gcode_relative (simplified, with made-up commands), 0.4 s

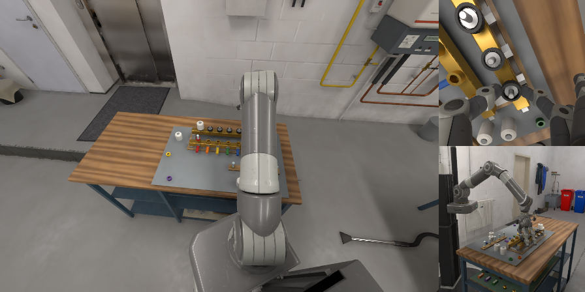R 635 -332 101, 1 0 -100, 53 -85 0, 29, tips 0 -28 175, 30 108 170, 0 24 178, -30 107 170. Base. Head -22 51. Camera 11 127 862, 58 -24 -77, -38 -92 0

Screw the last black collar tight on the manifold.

G91 G1 X-0.3 Y-0.5 Z-0.1 A0.0 B-0.1 C-12.6 S35.1
M100 (thumb) 0.0 -11.1 2.4
M100 (index) 0.0 4.5 -3.5
M100 (middle) 0.0 15.6 3.8
M100 (ring) 0.0 5.1 -2.4
